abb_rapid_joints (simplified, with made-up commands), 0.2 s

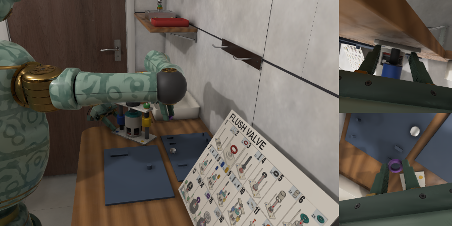R joints 104 66 -97 108 113 -108 -7, 485 -380 133, 14 -18 -97, -98 10 -15, 27. L joints 67 10 -80 69 -80 49 -78, 495 -134 22, -9 -86 -51, 99 -10 0, 55. Torso joints 316. Base. Camera -426 -845 594, 82 41 -40, 46 -89 3
T_ROB_R: MoveAbsJ [103.7,65.7,-97.1,107.7,113.2,-107.5,-6.9], v10, fine, tool0;
T_ROB_R: g_MoveTo 26.8;
T_ROB_L: MoveAbsJ [67.3,10.4,-80.4,68.7,-80.2,49.3,-78.2], v10, fine, tool0;
T_ROB_L: g_MoveTo 54.9;
Set_torso [315.7];
Set_base [0.0,0.0,0.0];

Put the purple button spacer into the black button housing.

T_ROB_R: MoveAbsJ [109.4,63.1,-97.0,106.1,123.0,-114.3,1.1], v300, fine, tool0;
T_ROB_R: g_MoveTo 21.9;
T_ROB_L: MoveAbsJ [67.3,9.9,-81.3,67.6,-80.9,49.4,-78.1], v40, fine, tool0;
Set_base [0.0,-0.1,0.0];
